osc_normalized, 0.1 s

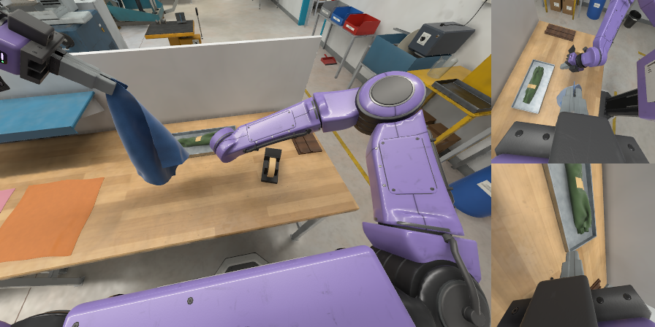R 555 -15 138, 67 0 -74, 74 0 67, 0. L 481 204 446, 7 -71 -70, -100 -9 0, 3. Base. Head -10 55. Camera 121 -12 623, 56 -10 -82, -17 -98 0

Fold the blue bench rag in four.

[0.000, 0.000, 0.000, 0.000, 0.000, 0.000, 1.00, 0.000, 0.000, 0.000, 0.000, 0.000, 0.000, 0.88, 0.000, 0.000, 0.000, 0.000, 0.000]
